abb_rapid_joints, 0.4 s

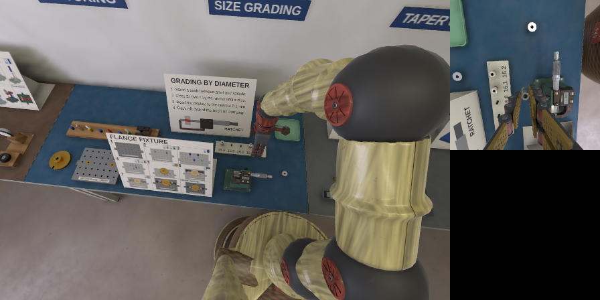R joints -23 4 38 107 3 36 -79, 415 173 151, -10 -1 -99, -98 -16 11, 14. Torso joints 272. Camera 34 210 941, 40 11 -91, 27 -96 0
MoveAbsJ [-22.9,4.3,38.2,106.7,2.9,36.4,-78.6], vmax, fine, tool0;
g_MoveTo 14.3;
Set_torso [272.4];

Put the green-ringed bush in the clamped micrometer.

MoveAbsJ [-34.1,-0.1,39.5,112.7,7.5,35.2,-71.5], vmax, fine, tool0;
g_MoveTo 0.3;
